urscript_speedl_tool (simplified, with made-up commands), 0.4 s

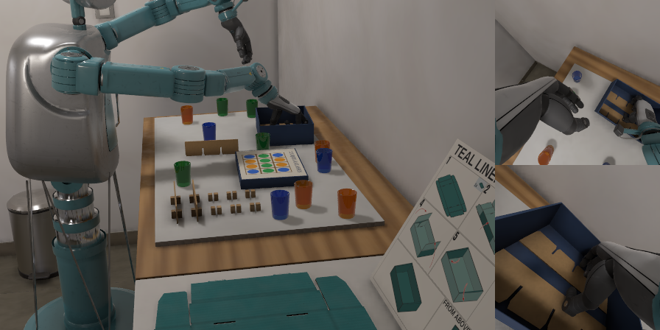R 107 600 1900, 0 100 0, 100 0 4, 31, tips 16 15 108, 16 79 108, 6 44 74. L -23 382 2080, 10 72 -69, -38 -62 -69, 22, tips 15 -28 124, 21 -65 125, 4 -65 125. Base. Camera 613, -1 34 94, 100 3 0

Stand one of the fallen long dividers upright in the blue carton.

right: speedl(in_tool([0.000, 0.000, 0.000, 0.00, 0.00, 0.00]), a=5)
right: rq_move(190)
right: set_thumb([-0.001, 0.012, -0.004])
right: set_index([0.000, -0.013, -0.002])
right: set_middle([0.000, 0.000, 0.000])
left: speedl(in_tool([0.000, 0.000, 0.000, 0.00, 0.00, 0.00]), a=5)
left: rq_move(196)
left: set_thumb([0.000, 0.000, 0.000])
left: set_index([0.000, 0.000, 0.000])
left: set_middle([0.000, 0.000, 0.000])
set_base([0.000, 0.000, 0.000])
